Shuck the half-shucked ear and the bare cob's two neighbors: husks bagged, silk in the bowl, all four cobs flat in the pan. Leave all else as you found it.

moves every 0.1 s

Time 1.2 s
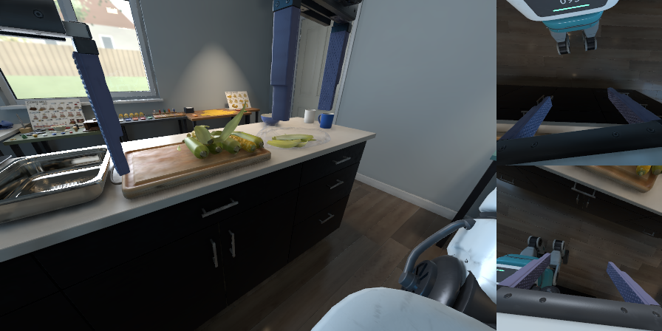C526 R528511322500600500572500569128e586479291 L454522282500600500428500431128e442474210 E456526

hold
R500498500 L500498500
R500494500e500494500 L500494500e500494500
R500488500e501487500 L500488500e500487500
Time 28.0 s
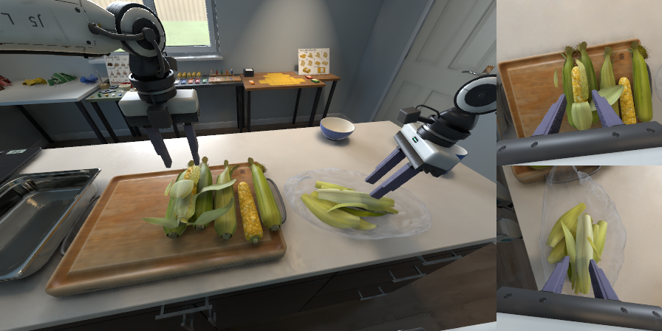C541 R589589329477597506527500596044e638535258 L462569333498600508599500515058e417495269 E488541

hold
hold
hold
hold
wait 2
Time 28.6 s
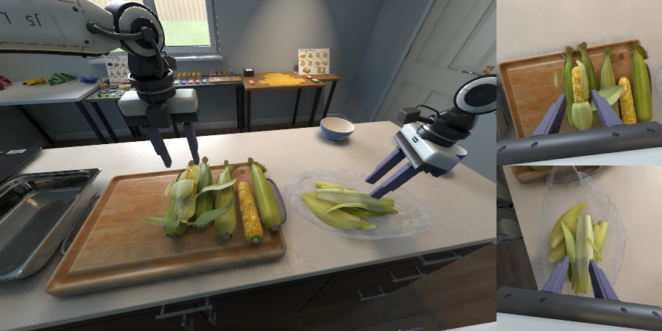C541 R589589329477597506527500596044e638535258 L462569333499600509599500515058e416495269 E488541

L500514499e500502502
L500527499e499506504
L500532500
R500500500 L500530500500499500500
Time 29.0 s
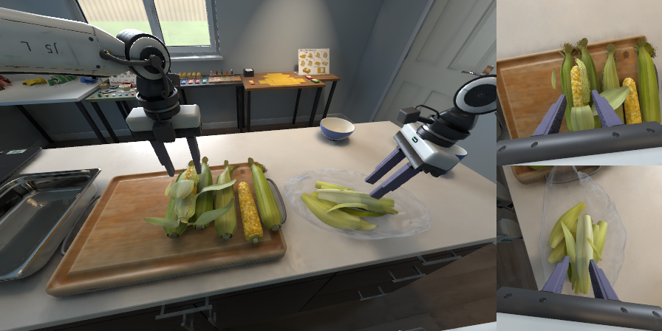C541 R589589329477597506527500596044e638535258 L462579333498600508599500515058e416497271 E488541

L501524499
L501517499
L500514500
L500513500
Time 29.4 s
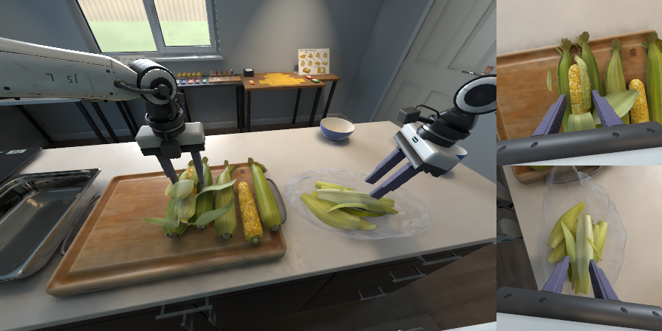C541 R589589329477597506527500596044e638535258 L462587333499600508599500515058e416501273 E488541

L500508500
hold
hold
L500501500500500500460
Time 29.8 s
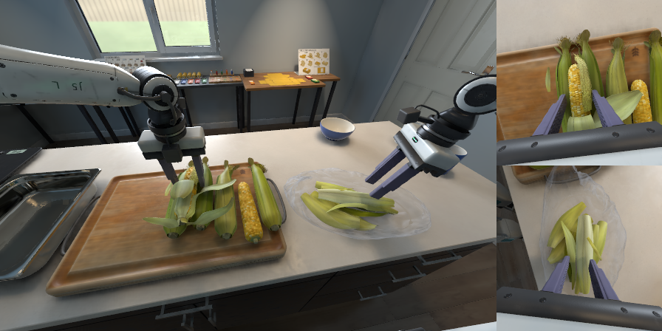C541 R589589329477597506527500596044e638535258 L462589333499600509599500515058e416501273 E488541

L500500500500500500460
L500500500500500500460
L500501500500500500460
L500500500500500500490
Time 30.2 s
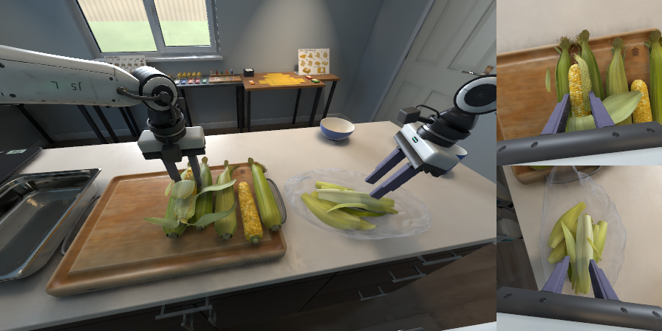C541 R589589329477597506527500596044e638535258 L462589333499600509599500515041e416501273 E488541

L500500500500500500490
L500500500500500500490
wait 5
L500487500
L500473500
